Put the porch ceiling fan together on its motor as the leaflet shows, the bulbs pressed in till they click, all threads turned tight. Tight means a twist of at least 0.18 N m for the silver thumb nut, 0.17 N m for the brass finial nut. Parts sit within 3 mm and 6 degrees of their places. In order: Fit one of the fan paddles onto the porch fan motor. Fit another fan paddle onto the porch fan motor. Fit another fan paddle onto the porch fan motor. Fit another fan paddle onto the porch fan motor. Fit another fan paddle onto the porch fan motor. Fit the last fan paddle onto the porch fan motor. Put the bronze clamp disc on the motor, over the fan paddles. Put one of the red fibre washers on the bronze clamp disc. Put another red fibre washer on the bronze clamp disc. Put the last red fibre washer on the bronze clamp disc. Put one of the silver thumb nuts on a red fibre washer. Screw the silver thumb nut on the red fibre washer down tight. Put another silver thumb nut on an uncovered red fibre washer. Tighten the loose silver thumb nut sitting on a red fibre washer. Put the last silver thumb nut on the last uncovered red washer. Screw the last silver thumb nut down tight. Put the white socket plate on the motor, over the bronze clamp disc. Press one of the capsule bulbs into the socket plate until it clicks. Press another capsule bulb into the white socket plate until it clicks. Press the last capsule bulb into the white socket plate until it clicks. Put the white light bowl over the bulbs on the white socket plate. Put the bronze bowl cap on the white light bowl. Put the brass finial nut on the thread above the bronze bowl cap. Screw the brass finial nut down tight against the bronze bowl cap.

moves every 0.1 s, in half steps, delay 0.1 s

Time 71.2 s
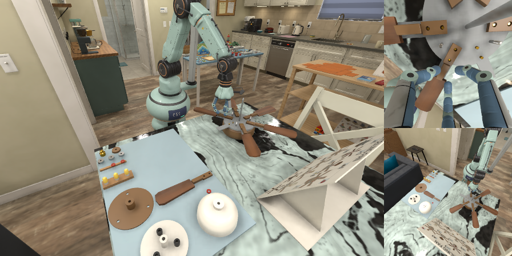C535 R541621457500600500447500415033t500475647i521512646m479512647e494502501

R500468502m499500500
R500474502
R500484500
hold
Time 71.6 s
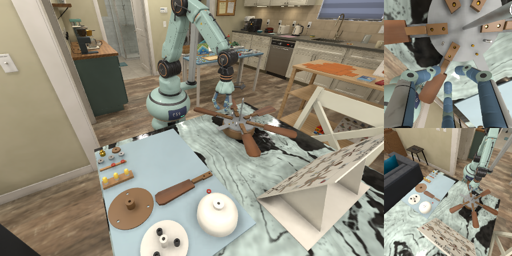C535 R541614457501600500447500416034t500475647i521512646m478512647e491500504

hold
hold
R500484500
R500464500
R507438504500498500500
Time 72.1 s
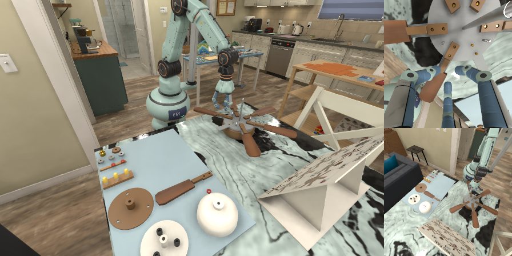C535 R541613457500600500446500416034t500475647i521512646m478512647e490499505

R517418510500494500500
R532414521500488500500
R547418529500484500500
R561426538500480502500
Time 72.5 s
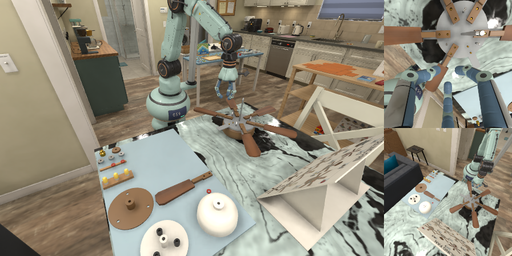C535 R545597459501600500451500413034t500475647i521512647m478512647e486496510

R573434543500474502500
R578440546500472500500
R579440550502472500500
R579440550502472500500
